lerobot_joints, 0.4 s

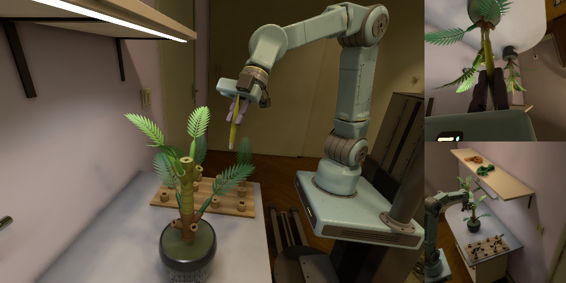R joints -33 9 -2 99 6 52 -59, 474 308 1183, 29 45 -84, -90 43 -9, 12. Torso joints 500. Base. Camera 470 763 1313, 13 -91 -38, -99 -15 3
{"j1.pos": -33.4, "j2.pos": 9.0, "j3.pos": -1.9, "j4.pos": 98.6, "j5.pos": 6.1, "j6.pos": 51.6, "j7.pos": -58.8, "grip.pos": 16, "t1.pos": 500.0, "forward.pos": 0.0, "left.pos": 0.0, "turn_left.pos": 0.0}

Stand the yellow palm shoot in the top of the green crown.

{"j1.pos": -40.8, "j2.pos": 13.7, "j3.pos": -2.8, "j4.pos": 88.0, "j5.pos": -0.4, "j6.pos": 52.6, "j7.pos": -36.9, "grip.pos": 0, "t1.pos": 500.0, "forward.pos": -0.1, "left.pos": 0.0, "turn_left.pos": 0.0}
